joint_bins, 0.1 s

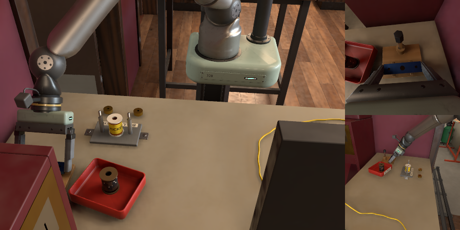R joints 35 48 -4 77 48 34 106, 661 -381 28, 58 1 -81, 2 -100 0, 99. Torso joints 474. Camera 1155 -41 601, -77 -8 -63, -11 99 1

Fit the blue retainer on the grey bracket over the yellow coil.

127 125 127 129 127 129 129 206 128
